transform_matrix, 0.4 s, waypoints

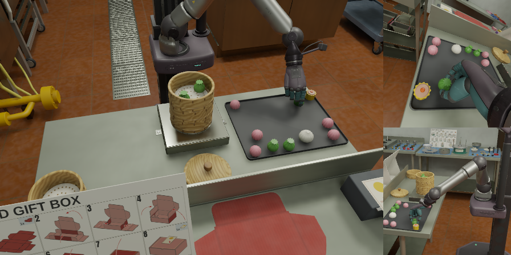R 501 418 27, 8 22 -97, 94 -34 0, 19, tips 15 23 124, 15 71 125, 6 43 73, -10 40 65, -21 39 59. Base. Camera 1258 -171 775, -68 14 -72, 21 98 0
matrix: 0.331 0.941 0.077 0.501 0.914 -0.340 0.224 0.418 0.236 -0.004 -0.972 0.027; gripper: 0.019; thumb: 0.015 0.023 0.124; index: 0.015 0.071 0.125; middle: 0.006 0.043 0.073; ring: -0.010 0.040 0.065; little: -0.021 0.039 0.059
base: 0.000 0.000 0.000

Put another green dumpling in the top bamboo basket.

matrix: 0.345 0.935 0.087 0.503 0.909 -0.356 0.217 0.401 0.234 0.004 -0.972 0.066; gripper: 0.003; thumb: 0.016 0.028 0.124; index: 0.016 0.065 0.125; middle: 0.007 0.044 0.068; ring: -0.010 0.040 0.061; little: -0.021 0.040 0.055
